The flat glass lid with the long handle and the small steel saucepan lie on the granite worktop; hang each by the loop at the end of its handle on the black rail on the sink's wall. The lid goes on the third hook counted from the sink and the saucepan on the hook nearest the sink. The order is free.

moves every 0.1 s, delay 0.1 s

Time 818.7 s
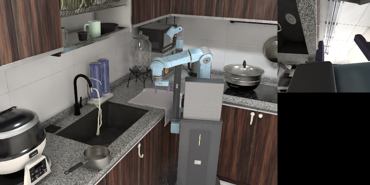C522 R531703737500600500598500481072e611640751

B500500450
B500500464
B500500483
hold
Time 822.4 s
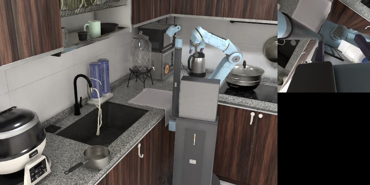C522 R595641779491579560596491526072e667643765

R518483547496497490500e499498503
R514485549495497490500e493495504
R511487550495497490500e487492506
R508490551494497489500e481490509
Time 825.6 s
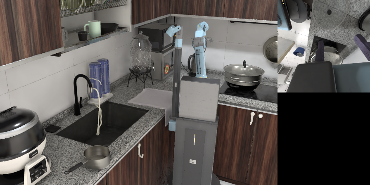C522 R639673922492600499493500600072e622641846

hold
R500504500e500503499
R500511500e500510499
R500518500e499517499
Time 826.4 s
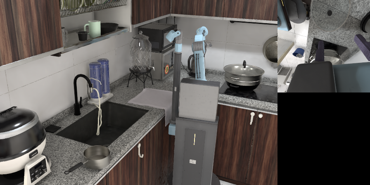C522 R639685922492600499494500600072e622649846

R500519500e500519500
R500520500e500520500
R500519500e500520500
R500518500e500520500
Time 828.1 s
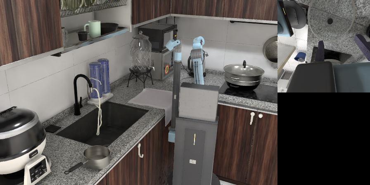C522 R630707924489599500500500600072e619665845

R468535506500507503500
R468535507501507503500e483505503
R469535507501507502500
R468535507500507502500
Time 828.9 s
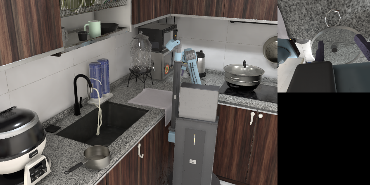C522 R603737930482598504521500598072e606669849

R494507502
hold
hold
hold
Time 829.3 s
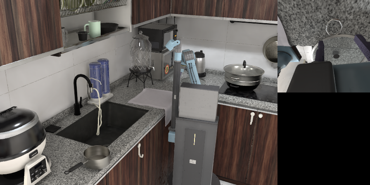C522 R600741931481598504524500597072e604670850

R498507501
R495514502
R492520502e491506506
R491523503500501500500
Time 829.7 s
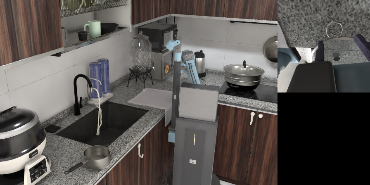C522 R598745932481598504523500597072e603671851

R492522504
R495520505
R497514505
R498510504
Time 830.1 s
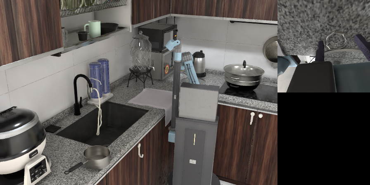C522 R595755933481598504524500597072e600674855

hold
R500501501
R500500500501500501460
R500500500500500500460
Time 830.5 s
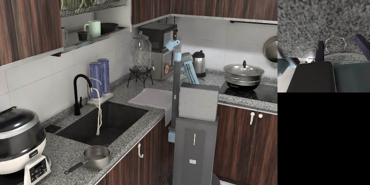C522 R595756934481598505524500597072e599676856

R500500500500500500460
R500500500500500500460
R500500500500500500490
R500500500500500500490
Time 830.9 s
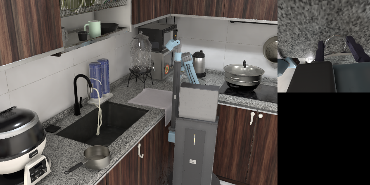C522 R595756934481598505524500597053e600676856

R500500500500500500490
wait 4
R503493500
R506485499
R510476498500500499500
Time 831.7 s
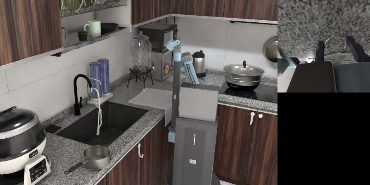C522 R595755934481598505524500597053e600675856

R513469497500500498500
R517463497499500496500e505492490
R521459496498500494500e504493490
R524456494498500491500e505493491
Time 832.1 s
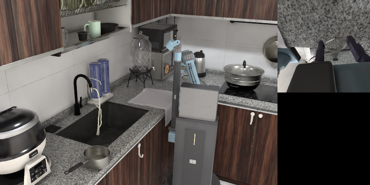C522 R601742933484599504525500597054e603672852

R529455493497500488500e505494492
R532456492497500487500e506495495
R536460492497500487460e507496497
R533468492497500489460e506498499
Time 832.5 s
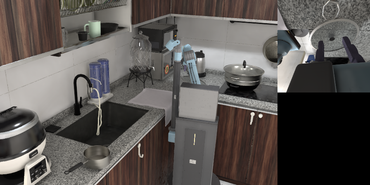C522 R613723930500600501525499597043e605669848

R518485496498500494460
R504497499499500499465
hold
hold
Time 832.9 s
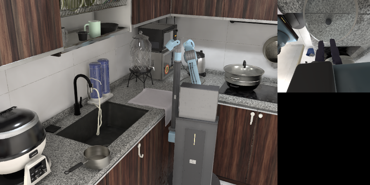C522 R622714928510599498525500597008e607668848

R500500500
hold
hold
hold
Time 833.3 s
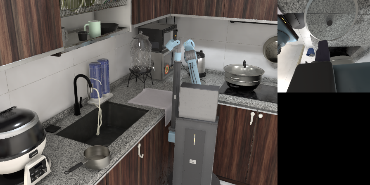C522 R622714928510600498525500597000e607668848

hold
R495506501501500502510
R489513502501500504527
R483521503501500506500
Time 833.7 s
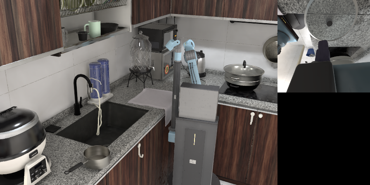C522 R621715928508600498525499597000e607668848

R478528503502500508540
R475532504503500510531
R473535504503500511534
R475532504502500510500
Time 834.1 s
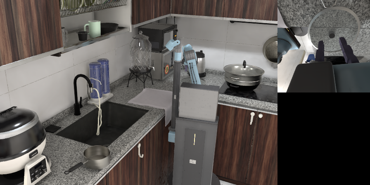C522 R612727929496600501525500597044e606668848

R477528503502500509513
R484521503502500507500e494503503
R490514502501500504500e495503502
R494507501501500502500
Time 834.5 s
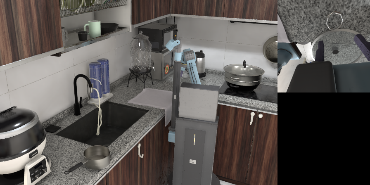C522 R602739931483599504525500597072e604670850

hold
hold
hold
hold
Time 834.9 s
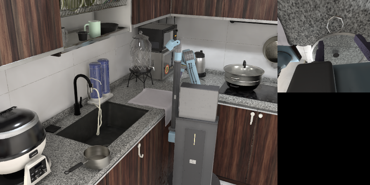C522 R601741931482598505525500597072e604670850

hold
hold
hold
hold
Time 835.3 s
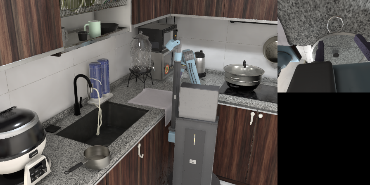C522 R601741931482598505525500597072e604670850

hold
hold
R497507501500501500500
R493514503
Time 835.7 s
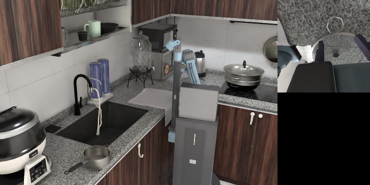C522 R601741931482598505525500597072e604670850

R490521505500502500500
R489524506
R490523506500502500500
R492520506
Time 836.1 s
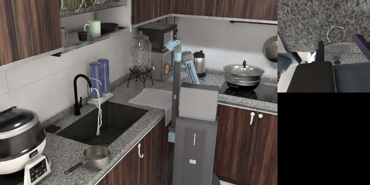C522 R597750934482598505527500596072e601673853

R496515506
R499510505
R500505503
hold
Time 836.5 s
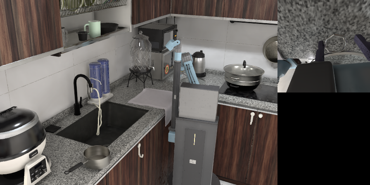C522 R595756936482598505528500596072e599676857

hold
R500500500500500500460
R500500500500500500460
R500500500500500500460
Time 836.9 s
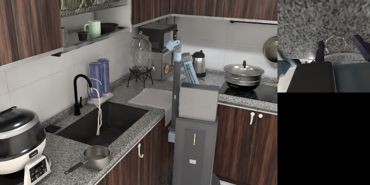C522 R595756936482598506528500596063e599677857

R500500500500500500460
R500500500500500500490
R500500500500500500490
R500500500500500500490
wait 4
R502493499
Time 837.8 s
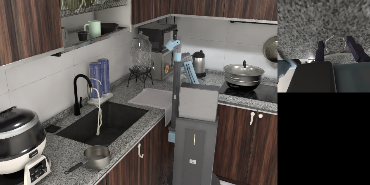C522 R595756936482598506528500596053e599677857

R505484498e501496495
R510475498
R513469497499500498500
R518462496499500496500
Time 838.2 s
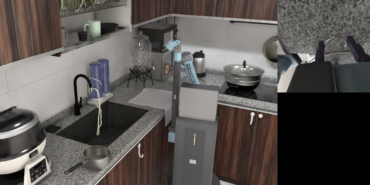C522 R598748935482598505528500596054e601675855

R520458494498500493500
R525455493497500490500
R529453492497500488500e504494493
R533454491497500488500e504495494
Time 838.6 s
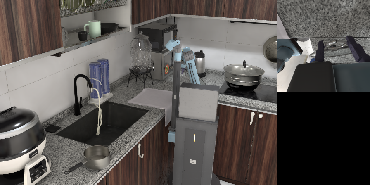C522 R608730932494600501529500596054e604671851

R536458490497499488500
R541461489496499487500
R544464488496500486500
R544470488497500486500
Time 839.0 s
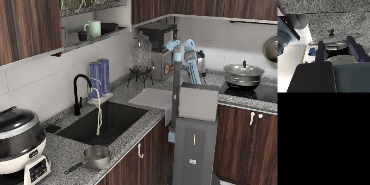C522 R625712927512599496529501596054e607669849

R546473487497499486500
R547476487496499486500
R547477487496499486500e504499499
R545479487496498485500
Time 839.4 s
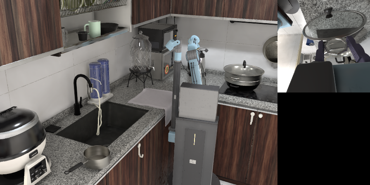C522 R645701921532594490529500596054e611667848

R540480488497496485500
R529484490498490488500
R517489493499485492500
R509492495500482494500
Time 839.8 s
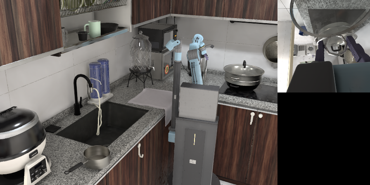C522 R660694917550586491518500598053e613666845

R507493495501482496500
R505493495500482496500
R505493496500482496500
R505494496501482496500
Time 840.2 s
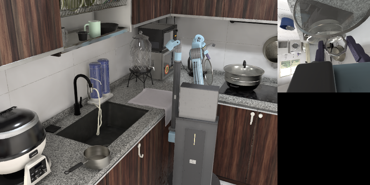C522 R663691915556582505490500600053e615660834

R505494495502482495500
R505494497502481494500
R505494497502482495500
R505494497503482495500
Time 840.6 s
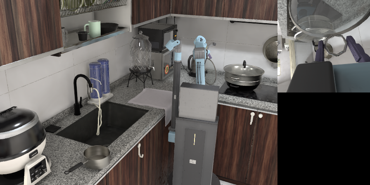C522 R665689913558578523463500593053e619656822

R504493497504483494500
R504493497504483494500
R503494497504482494500
R503494497505483495500
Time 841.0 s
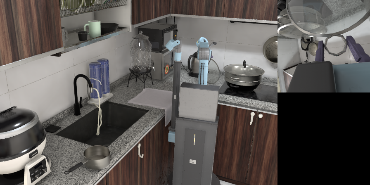C522 R667687912556571543439500580053e625654811

R503494497506483495500
R503494497507483494500
R502495497508484494500
R501495497509485495500
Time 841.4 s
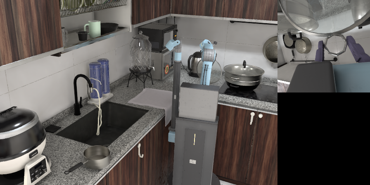C522 R668685911548561563421500561053e630653799

R501494496509485495500
R500494496510485495500e518503477
R499495497511485495500
R499495496512486495500
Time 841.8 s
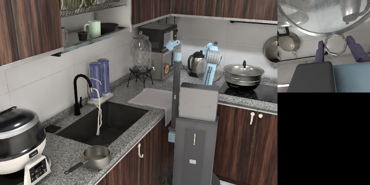C522 R669683909536548580409500541053e637654789

R499495495513489495500
R499495496512492497500
R498496497509494498500
R498497497507495498500
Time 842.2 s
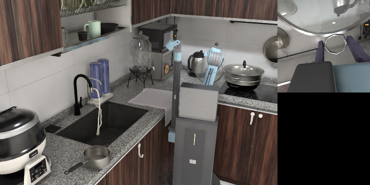C522 R668681908525531592404499526053e639655782

R498498497507496498500
R498498497508497499500
R498498497509498498500
R499496496510498498500
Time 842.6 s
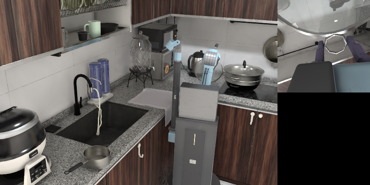C522 R667681906520520596402499521053e631654782

R498497496510498498500
R497497494513499498500
R496496493515500497500
R498497493515502497500
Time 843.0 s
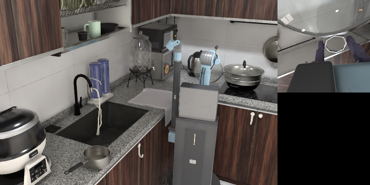C522 R666680904518502598402500518053e625654783

R498497493513503498500
R498498495509502498500
R499498497506502499500
R500499499504501500500
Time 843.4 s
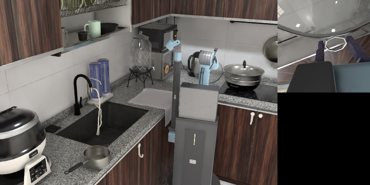C522 R665679902521485597402501522053e623654784

R499499499
hold
hold
hold
B500500503
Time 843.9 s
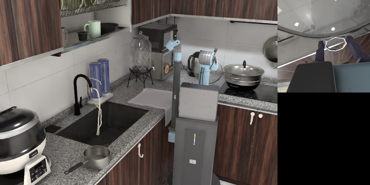C522 R665679901522483596403500522053e623654785

B500500509
B500500516
B500500523
B500500531
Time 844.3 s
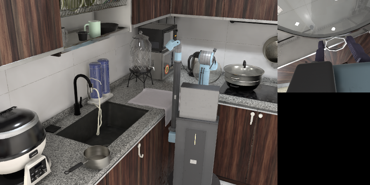C522 R662679902520483597402500520053e623654785

B501500538
B501500544
B500500550
B500500556
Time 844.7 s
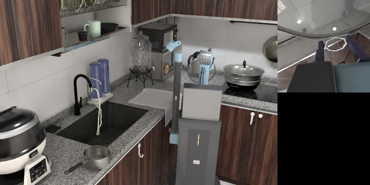C522 R648679907509483598400500509053e623654785

B501500562
B501500567
B500500571
B500499573
